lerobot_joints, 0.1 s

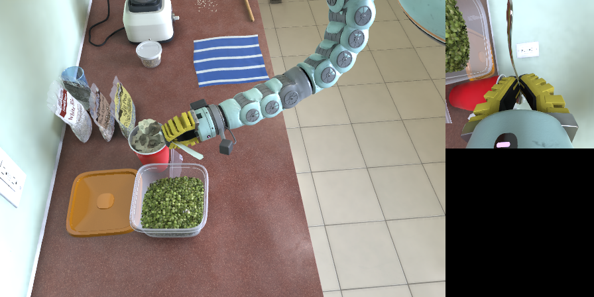R joints -58 0 -15 19 -9 4 -114, 374 446 165, 47 88 -6, -1 8 100, 0. Torso joints 824. Camera -25 715 802, 37 -42 -83, -76 -65 -2
{"j1.pos": -58.4, "j2.pos": -0.2, "j3.pos": -15.1, "j4.pos": 18.7, "j5.pos": -9.2, "j6.pos": 3.7, "j7.pos": -114.0, "grip.pos": 0, "t1.pos": 824.5}

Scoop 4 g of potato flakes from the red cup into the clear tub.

{"j1.pos": -59.8, "j2.pos": -0.3, "j3.pos": -15.1, "j4.pos": 19.0, "j5.pos": -9.3, "j6.pos": 3.3, "j7.pos": -113.5, "grip.pos": 0, "t1.pos": 824.5}
